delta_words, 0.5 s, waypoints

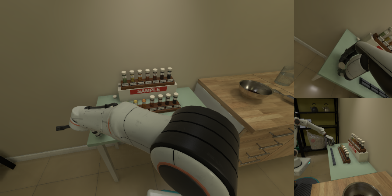R -286 589 422, 0 100 0, -19 0 98, 27, tips 22 42 177, 34 90 178, 9 90 178, -14 57 93, -30 56 84. Base. Head 7 38. Camera 614, 0 62 78, 100 0 0

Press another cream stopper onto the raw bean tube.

R right 20 up 45 away 25 close 17t503529491i498486496m499485494r500501492l501501493 B500500500
